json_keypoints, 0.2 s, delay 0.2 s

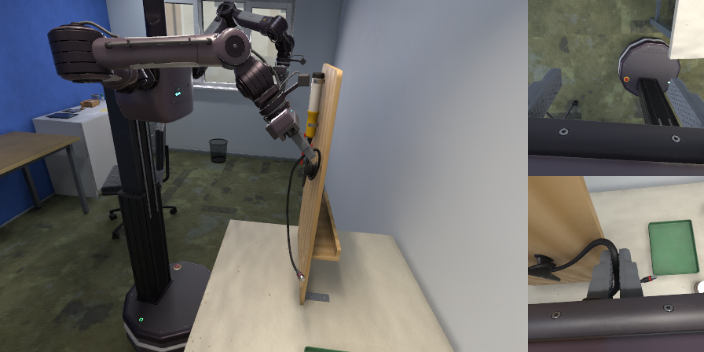R 643 -357 535, 66 8 -74, 12 -99 0, 6. L 464 325 562, 0 0 -100, 0 -100 0, 110. Base. Camera 652 -982 760, -16 89 -43, 98 21 6
{"right": {"points": [563.1, -366.8, 624.4, 641.0, -344.1, 535.1, 644.2, -370.2, 535.1]}, "left": {"points": [464.4, 325.2, 681.6, 464.1, 260.2, 561.6, 464.1, 390.2, 561.6]}, "base": [0.0, 0.0, 0.000]}

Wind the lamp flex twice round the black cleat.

{"right": {"points": [552.8, -272.2, 667.6, 631.0, -250.0, 578.4, 634.1, -275.0, 578.5]}, "left": {"points": [464.0, 325.5, 681.9, 463.9, 260.4, 562.0, 463.9, 390.4, 561.8]}, "base": [0.0, -0.1, 0.000]}
